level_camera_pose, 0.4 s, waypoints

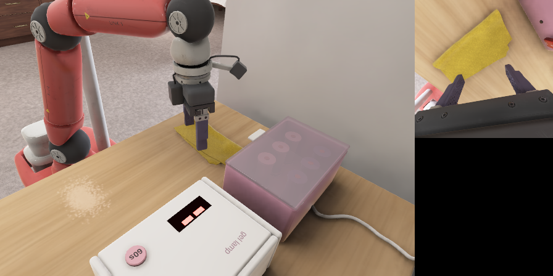R -3 340 453, 7 100 -2, 31 -4 -95, 81. Camera 1147, 4 62 79, 100 -7 0
R499585363507600498531496405081

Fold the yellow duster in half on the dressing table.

R498590364500600500554500416081
